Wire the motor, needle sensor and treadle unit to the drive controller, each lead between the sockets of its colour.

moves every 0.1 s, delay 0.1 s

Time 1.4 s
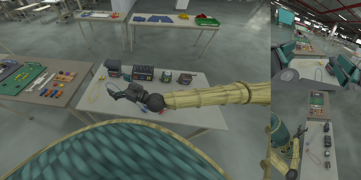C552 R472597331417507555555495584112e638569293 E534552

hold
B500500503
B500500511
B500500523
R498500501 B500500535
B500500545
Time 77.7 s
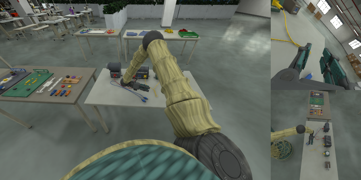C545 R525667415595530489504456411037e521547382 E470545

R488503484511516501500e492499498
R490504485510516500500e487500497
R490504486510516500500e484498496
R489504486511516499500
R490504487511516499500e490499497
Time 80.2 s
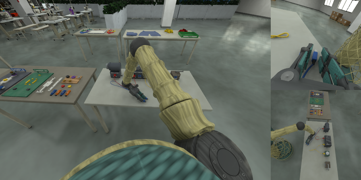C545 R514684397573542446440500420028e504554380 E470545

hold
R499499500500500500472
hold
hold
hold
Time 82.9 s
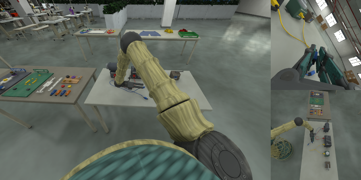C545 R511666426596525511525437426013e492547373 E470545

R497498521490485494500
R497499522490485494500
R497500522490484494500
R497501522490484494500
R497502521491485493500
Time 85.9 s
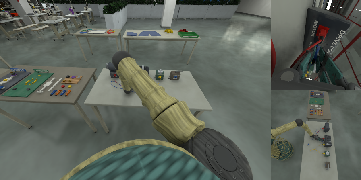C545 R504679473548503588501400502013e479569370 E470545

R500500505
R500500505
R501499506
hold
hold
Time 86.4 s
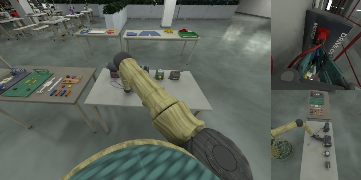C545 R503679477548503588501400503013e480570371 E470545

hold
R501499506
R501499510e501505501
R501499513e501506501
R502499515
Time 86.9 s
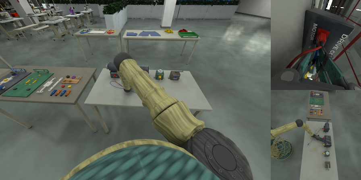C545 R503679478548503588501400503013e480571372 E470545

R502499513
R502499512
R501499507
R501499502
R501499500
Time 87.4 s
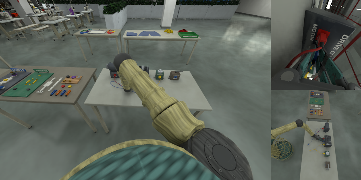C545 R503679478548503587501400502013e480572371 E470545

R501499499
R500499499
R500499499
R500499499500501500500
hold
hold
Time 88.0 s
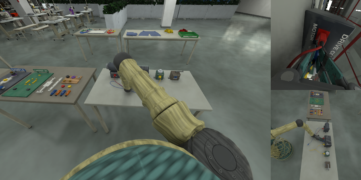C545 R504679478547503588501400503013e480571371 E470545

R500499499500500500515
hold
hold
hold
R499500499
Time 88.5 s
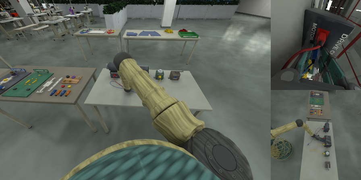C545 R504679478547503588501400503028e480571371 E470545

R496499494
R492497488
R489495484
R489491482
R491479483
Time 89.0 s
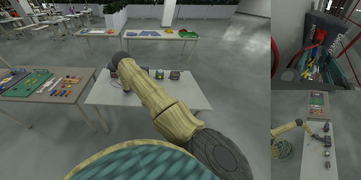C545 R501678473547503588501400503028e478568369 E470545

R494469486
R497477492
R499491498
R500500501
hold
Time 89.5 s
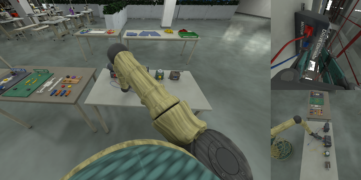C545 R498668468547503588501400503028e475557367 E470545

R500499499500501500500
R501498495500504504500e500495499
R502498492499508509500
R504498489499511512500
R505497488499512514503
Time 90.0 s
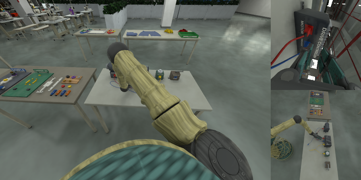C545 R499668466552507585508400503028e476555367 E470545

R505497487500513514503
R505497486500514514500
R505498485501514513500
R506498485502514513500
R505498485502514513500
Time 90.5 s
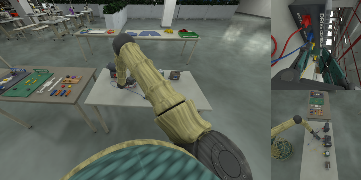C545 R501667459567523570533406498031e484547369 E470545

R506498484503514512500
R505498484503515511500
R505499484504515511503
R506499483505515511500
R506499482505515510500
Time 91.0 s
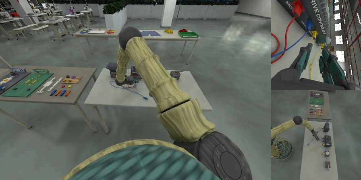C545 R504666450577536552551416482032e493541372 E470545

R506498483506516509500
R505499483507516509500e509495502
R506500483507516508500e508495501
R505500484506515507500
R503500490504510504500
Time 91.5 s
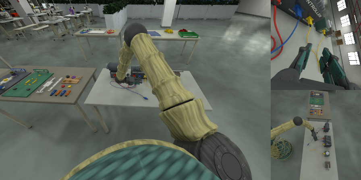C545 R507666441583545534556430457034e499537373 E470545

hold
hold
hold
R503499492503507502500
R505500484507513505500
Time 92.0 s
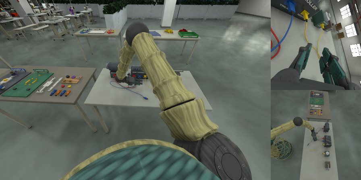C545 R508666438584547528555433449034e500537373 E470545

R506500482509516505500
R505500483509517504503
R504501483509517503500
R505501483509517502500
R506501483509517501500
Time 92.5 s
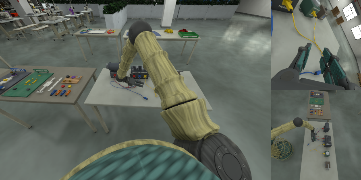C545 R511666430585551511542447426037e504536374 E470545

R505502484509517501500
R505503484509516500500
R505502484509516499500
R504502485509517498500
R504503486509517497500
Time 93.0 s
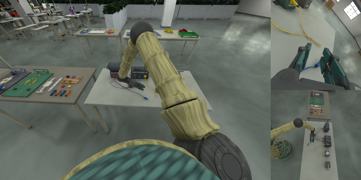C545 R514668420585551492513463408037e506537375 E470545

R504504486509516496500
R503504487509516496500
R503504487508517496500
R503504488508517495500
R503505489508516494500
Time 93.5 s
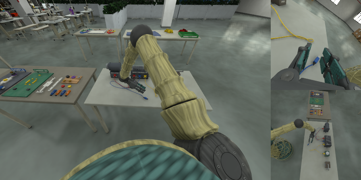C545 R516670414584549475484478404037e505540376 E470545

R503505490508516494500
R503506490507516493500
R502506490507515493500
R501506492506513494500
R501505494504509495500
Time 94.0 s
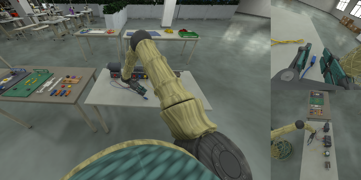C545 R517673408579544457454495411037e505546378 E470545

R501504496502505498500
hold
R500499500500500500500
hold
R500501499500500500491
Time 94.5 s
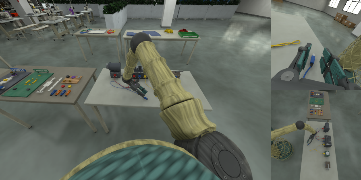C545 R518674407577542452446500416037e505549378 E470545

R504509497
R507516495
R505518496
R502517499
R500512500
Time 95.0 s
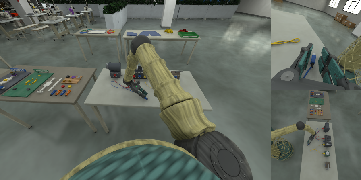C545 R520680405577542451446500416028e505553379 E470545

R500507499
R499503499
hold
hold
R500499500500500500472
